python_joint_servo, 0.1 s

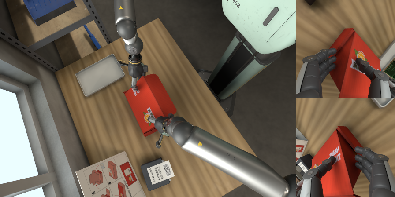R joints 90 42 -117 110 -42 -15 -78, 522 -128 920, 25 28 -93, -61 -70 -37, 49, tips 0 -35 145, 23 32 146, 0 32 147, -23 33 147. L joints 84 41 -109 105 -46 -13 -87, 533 110 918, 22 -30 -93, 53 -76 37, 49, tips 0 35 145, 23 -32 146, 0 -32 147, -23 -34 147. Torso joints 838. Base. Camera 547 215 1716, -4 -29 -96, -88 47 -11
right.servo_j([1.562, 0.735, -2.048, 1.917, -0.738, -0.268, -1.364])
right.gripper.move(0.049)
right.move_thumb(0.000, -0.035, 0.145)
right.move_index(0.023, 0.032, 0.146)
right.move_middle(0.000, 0.032, 0.147)
right.move_ring(-0.023, 0.033, 0.147)
left.servo_j([1.464, 0.716, -1.905, 1.841, -0.810, -0.229, -1.516])
left.gripper.move(0.049)
left.move_thumb(0.000, 0.035, 0.145)
left.move_index(0.023, -0.032, 0.146)
left.move_middle(0.000, -0.032, 0.147)
left.move_ring(-0.023, -0.034, 0.147)
torso.move(0.838)
base.move(0.000, 0.000, 0.000)

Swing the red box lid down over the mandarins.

right.servo_j([1.560, 0.734, -2.048, 1.917, -0.738, -0.268, -1.363])
right.gripper.move(0.048)
right.move_thumb(0.000, -0.033, 0.145)
right.move_middle(0.000, 0.031, 0.147)
right.move_ring(-0.023, 0.029, 0.146)
left.servo_j([1.463, 0.713, -1.905, 1.837, -0.811, -0.228, -1.513])
left.gripper.move(0.031)
left.move_thumb(0.000, 0.029, 0.144)
left.move_index(0.023, -0.029, 0.146)
left.move_middle(0.000, -0.029, 0.147)
left.move_ring(-0.023, -0.030, 0.146)
